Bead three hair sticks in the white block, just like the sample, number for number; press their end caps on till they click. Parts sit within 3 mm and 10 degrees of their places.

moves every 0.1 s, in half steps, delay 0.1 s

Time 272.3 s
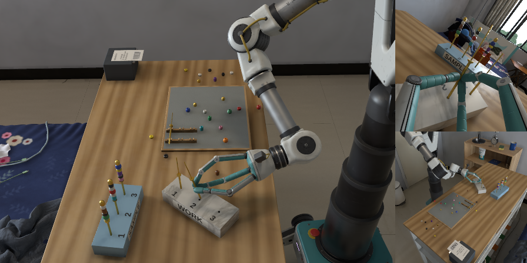C541 R494708433405524478477500597002t500491699i504505699m494505699e533653524

hold
R500500498
R498502498
R498504498
R498504498
hold
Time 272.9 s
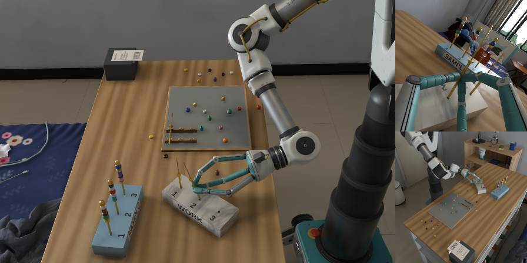C541 R494709433405524478477500597002t500491699i504505699m494505699e533653524

R498502500
R500502500
R500504500
R504504498
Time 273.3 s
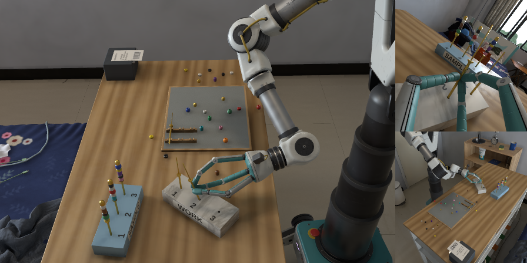C541 R493710433405524478477500597002t500491699i504505699m494505699e533653524

R504504498
R506504498
R504504498
R504502498
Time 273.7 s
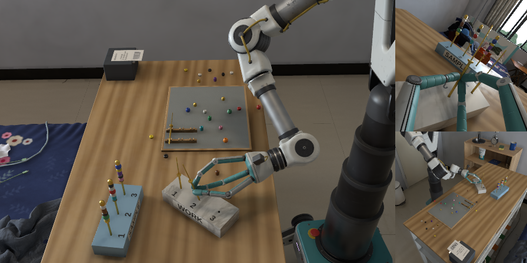C541 R494711433405524478477500597002t500491699i504505699m494505699e534654524

hold
hold
R508502500502500494500
R514506502504500488500
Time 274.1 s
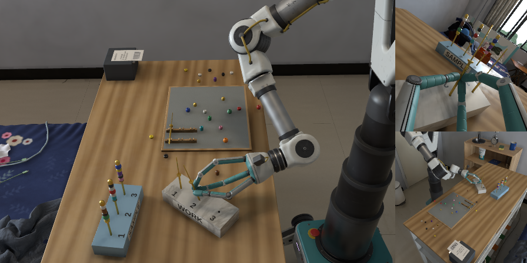C541 R494711433406525478477500597002t500491699i504505699m494505699e534654524

R512506502506500480500
R508504500506500476500
R502502498506500472500
R500502498506500470500
